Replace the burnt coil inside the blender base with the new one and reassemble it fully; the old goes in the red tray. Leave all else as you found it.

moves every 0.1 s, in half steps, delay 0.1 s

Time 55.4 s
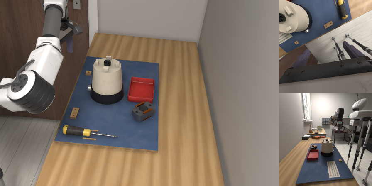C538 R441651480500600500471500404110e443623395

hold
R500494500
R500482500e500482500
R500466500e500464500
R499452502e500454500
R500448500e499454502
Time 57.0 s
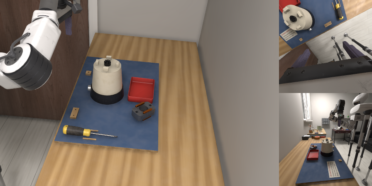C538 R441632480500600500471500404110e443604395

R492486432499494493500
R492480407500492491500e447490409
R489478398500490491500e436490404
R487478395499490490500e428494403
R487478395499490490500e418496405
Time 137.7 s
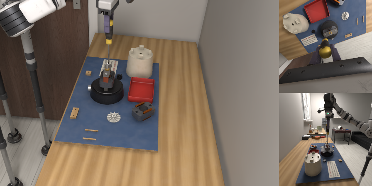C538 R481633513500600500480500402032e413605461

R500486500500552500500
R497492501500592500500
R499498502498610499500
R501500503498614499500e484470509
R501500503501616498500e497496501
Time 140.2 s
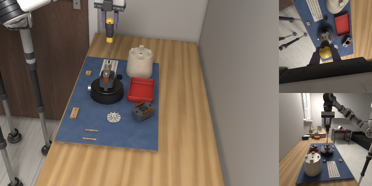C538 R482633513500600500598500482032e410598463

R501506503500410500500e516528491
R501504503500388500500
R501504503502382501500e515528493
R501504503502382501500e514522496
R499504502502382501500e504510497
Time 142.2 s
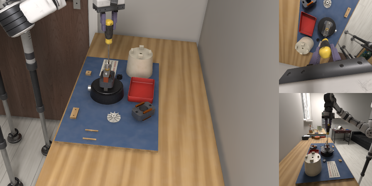C538 R481633513500600500426500433032e414605461

R502504496500390500500e501504498
R503504499500430500500
R501504498500472500500
hold
R500504500
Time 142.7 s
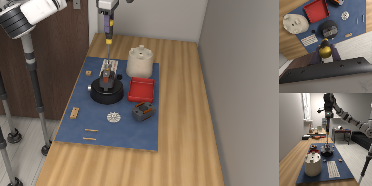C538 R481633513500600500480500402032e414607460

hold
R502496501500504500500
R502488501500514500500
R500488500500552500500
R497492501498592499500e470450513
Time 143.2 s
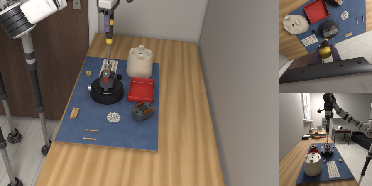C538 R481632513500600500471500404032e413604461

R499498502498610499500
R499498502500614500500e483470511
R501500503501616498500e497496501
R501500503501616498500e500500500
R501500503500614500500e499496502
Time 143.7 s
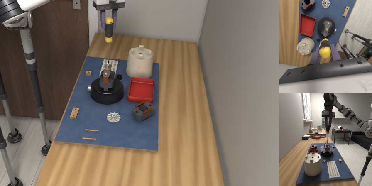C538 R481631514500600500403500475032e409596464

R501498503500614500500e504500502
R502498501500616500500e504502500
R503500499500616500500e501496503
R503500499500614500500e502498501
R502500501498614499500e504502500
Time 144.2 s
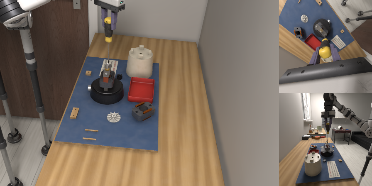C538 R481631514500600500431500572032e410596464

R503500499498616499500e501498503
R503500499500616500500e501498503
R503500499500614500500e503502499
R501500498500614500500e503500499
R501500498500616500500e497498501
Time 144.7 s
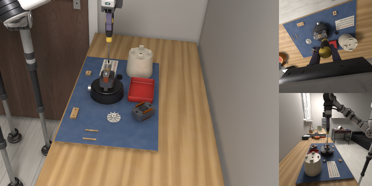C538 R482631514500600500539500592032e410596464

R501500498500616500500e500502500
R501500498500614500500e501502498
R499498497500614500500e497496501
R497500496500616500500e498500499
R499500497500608500500e494492503
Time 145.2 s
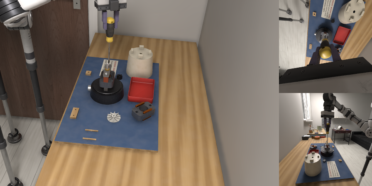C538 R482631513500600500598500521032e409596464

R501508498500568500500
R500516500500518500500
R499512502500456500500
R501506503500410500500
R501504503500388500500e524542486
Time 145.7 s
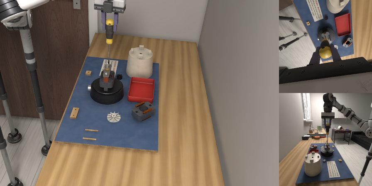C538 R482633513500600500600500503032e411599463

R501504503500382500500
R501504503502382501500e521536491
R502504501502382501500e514522496
R499504502502382501500e504510497
R499504502500382500500e501504498
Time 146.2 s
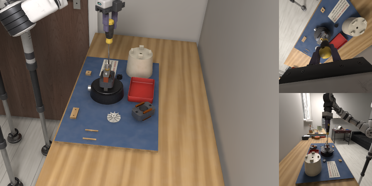C538 R482633514500600500546500589032e415605461

R499504502500382500500e498502499
R497504501502382501500e498502499
R497504501502382501500e499506497
R498504499500382500500e496500498
R498504499500382500500e494496499
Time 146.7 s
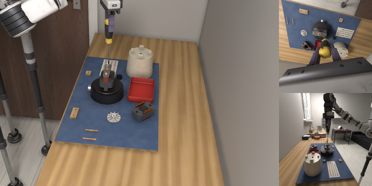C538 R481633514500600500436500577032e415605461

R498504499502382501500e499506497
R498504499500380500500e499506497
R499504497500380500500e496500498
R499504497500382500500e496502498
R499504497500382500500e496500498
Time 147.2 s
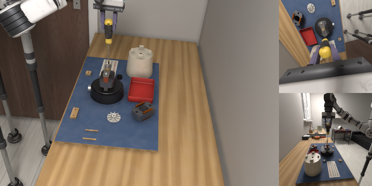C538 R481633514500600500400500491032e414605461

R500504496500382500500e499506497
R502504496500382500500e501506498
R502504496500382500500e498502499
R502504496500390500500e497496501
R501504498500430500500
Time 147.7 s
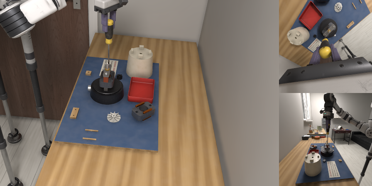C538 R481633513500600500460500408032e414605461

hold
R502504501500494500500
hold
hold
R500496500500504500500
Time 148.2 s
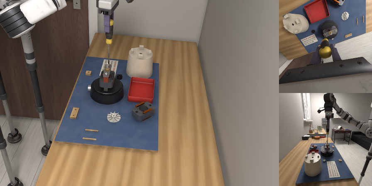C538 R481633513500600500480500402032e414606461

R500488500500514500500e493482505
R500488500500552500500e481464510
R499492502500592500500e472450514
R499498502500612500500e477460513
R499500502500614500500e486476508
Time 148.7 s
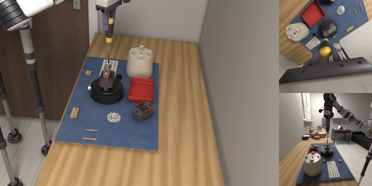C538 R481631513500600500437500422032e410597463

R501500503500614500500e497496501
R501498503498614499500e503502499
R502500501498614499500e499498502
R502500501500616500500e499498502
R502498501500616500500e503502499
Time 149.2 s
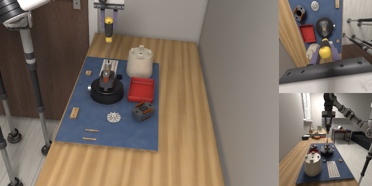C538 R481631514500600500401500516032e409596464

R504500502500614500500e503500499
R504500502498614499500e501496503
R502500501498616499500e502502501
R503500499500616500500e503502499
R503500499500616500500e499496502
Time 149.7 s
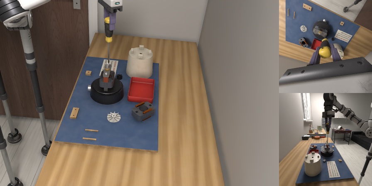C538 R482631514500600500467500594032e410596464

R501500498500614500500e500500500
R501498498498614499500e501504498
R502498496500616500500e500498500
R501500498500616500500e499498502
R499500497500616500500e501504498
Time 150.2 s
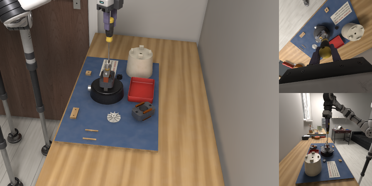C538 R482631513500600500566500575032e410596464

R499500497500614500500e498500499
R499500497500614500500e497496501
R498502499500608500500e502506496
R498508499500568500500e506516494
R500516500500518500500e507518492
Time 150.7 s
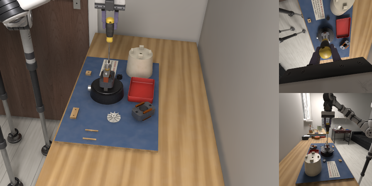C538 R482632513500600500599500484032e410597463

R502512501500456500500e514524492
R502504501500410500500e518528492
R501504503500388500500
R501504503500384500500e517530493
R501504503500382500500e514522496
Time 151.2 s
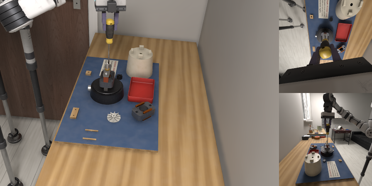C538 R482633513500600500590500543032e414604461

R501504503502382501500e503504499
R499504502502382501500e498500499
R499504502500382500500e499506497
R499504502500382500500e499504497
R500504500502382501500e498500499
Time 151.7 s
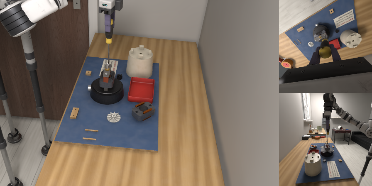C538 R482633514500600500505500600032e415605461

R498504499502382501500e496502498
R498504499500382500500e496502498
R498504499500382500500e499506497
R498504499502382501500e497504496
R499504497502382501500e492496498
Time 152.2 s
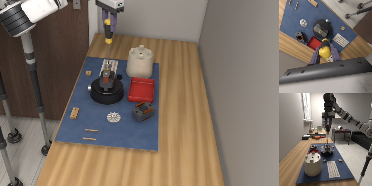C538 R481633514500600500415500552032e415605461

R499504497500382500500e492498498
R499504497500382500500e496504498
R499504497500382500500e497506496
R499504497502382501500e499506497
R500504496500382500500e496502498
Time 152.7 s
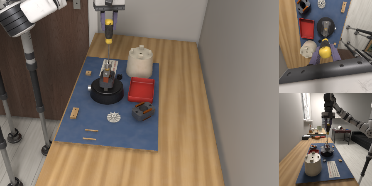C538 R481633513500600500413500450032e414606461

R502504496500382500500e494496499
R502504496500390500500e501502498
R501504498500430500500
R500504500500472500500
hold
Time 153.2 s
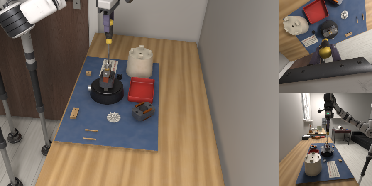C538 R481633513500600500479500402032e414606460

hold
R502496501500504500500
R502488501500514500500
R500486500500552500500
R497492501500592500500e472450514
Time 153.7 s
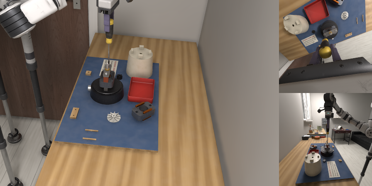C538 R481632513500600500471500404032e413603461

R499498502500612500500e465442518
R499498502500614500500e480468512
R501498503500614500500e499498502
R502500501500616500500e503502499
R502500501500616500500e500498500
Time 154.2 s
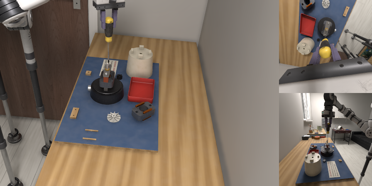C538 R481631514500600500403500475032e409596464

R501500503498614499500e503502499
R501500503498614499500e503502499
R504500502500614500500e499496502
R502500501500616500500e501498503
R503500499500616500500e503502499
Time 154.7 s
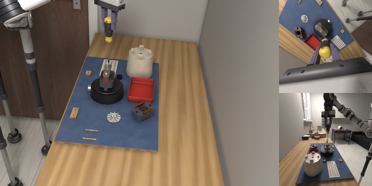C538 R482631514500600500431500572032e410596464

R503500499498614499500e500498500
R503500499498614499500e501496503
R501500498500616500500e503504499
R501498498500616500500e500502500
R501500498500616500500e499496502
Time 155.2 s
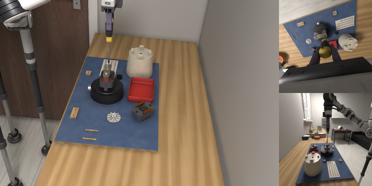C538 R482631514500600500530500595032e410596464

R501500498500616500500e500500500
R501500498500614500500e501504498
R499500497500614500500e497498501
R499498497500616500500e498500499
R499500497500608500500e494490503
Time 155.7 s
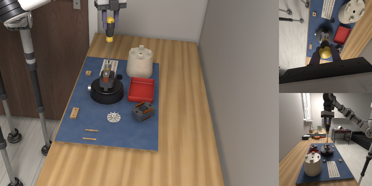C538 R482631513500600500598500521032e410596464

R499510497500568500500
R498516499500518500500
R499512502500456500500
R504504502500408500500
R504504502500388500500
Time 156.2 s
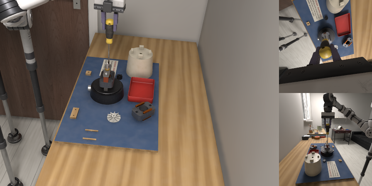C538 R482633513500600500600500503032e411599463

R501504503500384500500
R501504503500382500500e518532492
R501504503500380500500e509516496
R499504502502382501500e501504498
R499504502502382501500e499506497
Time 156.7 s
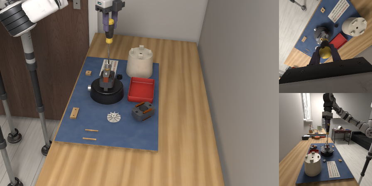C538 R482633514500600500546500589032e415605461

R499504502502382501500e498502499
R499504502500382500500e496496500
R497504501500382500500e499506497
R498504499502382501500e499506497
R498504499502382501500e494498499
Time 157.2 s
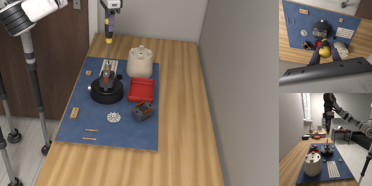C538 R481633514500600500444500583032e415605461

R498504499502382501500e495500497
R498504499500380500500e497504496
R499504497500380500500e497506496
R499504497502382501500e499508497
R499504497502382501500e496502498
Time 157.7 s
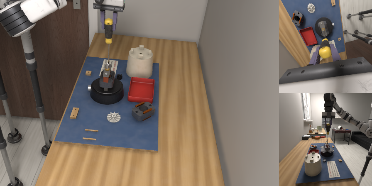C538 R481633514500600500400500491032e414605461

R499504497500382500500e494496499
R499504497500382500500e496500498
R502504496500382500500e500502500
R502504496500390500500e503506499
R501504498500430500500
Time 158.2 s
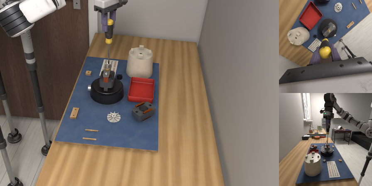C538 R481633513500600500460500408032e414605461

R503504499500472500500e503502499
hold
hold
R500496500500502500500
R500488500500514500500
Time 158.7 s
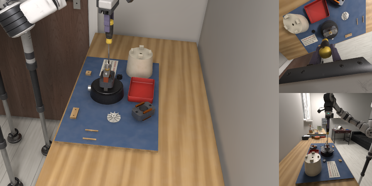C538 R481633513500600500479500402032e414605461

R499486502500552500500
R499492502500590500500
R499498502498610499500
R499500502500614500500e480466512
R501500503500616500500e495492504
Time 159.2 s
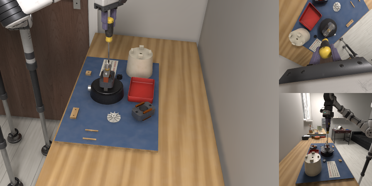C538 R481631513500600500423500437032e409596464

R502500501500616500500e505508498
R502500501498614499500e503502499
R501498503498614499500e500498500
R501498503500616500500e503502499
R502500501501616498500e502500501
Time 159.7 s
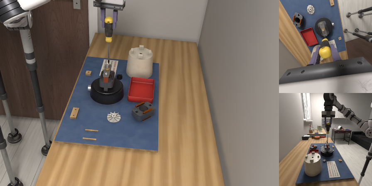C538 R481631514500600500407500537032e410596464

R504500500500614500500e499496502
R502500501500614500500e504500502
R502500501498616499500e504502500
R503500499498616499500e499498502
R501498498500614500500e502500501
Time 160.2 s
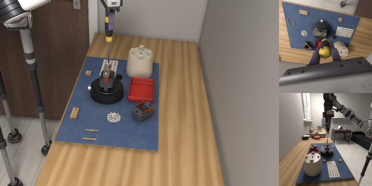C538 R482631514500600500487500599032e410596464

R501500498500614500500e503504499
R502500496500616500500e500498500
R502500496500616500500e499496502
R499498497500616500500e501502498
R499500497500614500500e498502499
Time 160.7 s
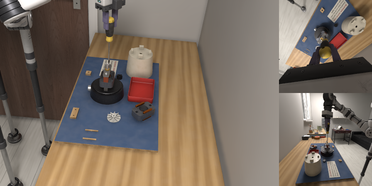C538 R482631513500600500580500559032e410596464

R499500497500614500500e497498501
R498502499500608500500e495494502
R498508499500568500500
R500516500500518500500
R502512501500458500500e516530488
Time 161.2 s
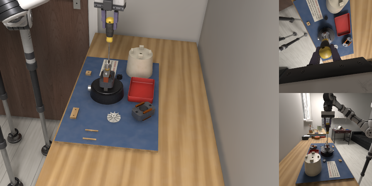C538 R482632513500600500598500481032e409596464

R502506501500412500500e529550484
R502504501500388500500
R501504503500384500500e521536491
R501504503500384500500e511518497
R501504503500384500500e500502500
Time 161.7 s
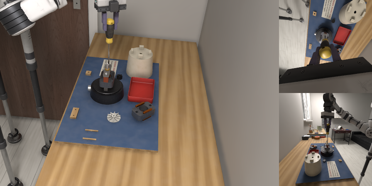C538 R482633513500600500580500561032e415605461

R499504502502384501500e500502500
R499504502502384501500e502508496
R499504502500384500500e501504498
R499504502500384500500e499504497
R498504499502382501500e496502498
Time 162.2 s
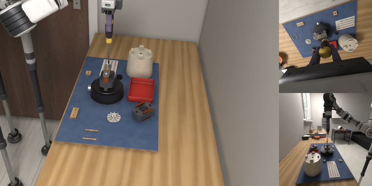C538 R482633514500600500487500599032e415605461

R498504499502382501500e494496499
R498504499502384501500e499504497
R498504499500384500500e499506497
R498504499500384500500e494498499
R499504497500384500500e499506497
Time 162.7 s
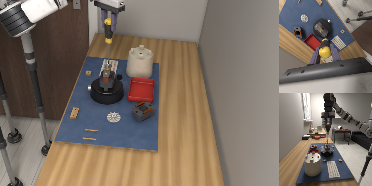C538 R481633514500600500407500537032e414605461

R499504497500384500500e499506497
R499504497502384501500e496498500
R499504497502384501500e496500498
R499504497500382500500e496500498
R502504496500382500500e500500500
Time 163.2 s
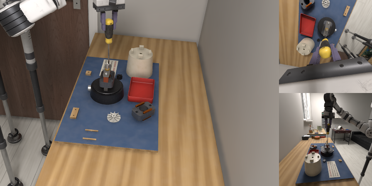C538 R481633513500600500422500438032e414605461

R502504496500392500500e501506498
R501504498500430500500
hold
hold
hold
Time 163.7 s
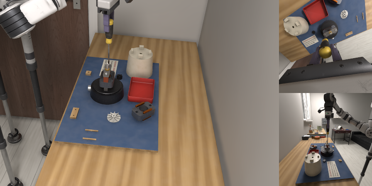C538 R481633513500600500473500404032e414606461

R500502500500504500500
R500500500500510500500
R500496500500508500500
R500488500500504500500
R500482500
